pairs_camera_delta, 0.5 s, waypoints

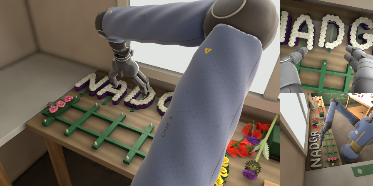R -46 -22 1009, 10 62 78, 93 23 -30, 120, tips 0 -72 177, 15 71 178, -15 71 178. Base. Camera 683, 2 -82 -58

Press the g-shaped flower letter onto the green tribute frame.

position x=+177 y=+4 z=+27 rotation rx=+2.1 ry=-1.9 rz=-2.5 grip=+1 thumb thumb_x=+0 thumb_y=+0 thumb_z=+0 index index_x=+0 index_y=+0 index_z=+0 middle middle_x=+0 middle_y=+0 middle_z=+0 | base forward=+0 left=+0 turn_left=+0.0
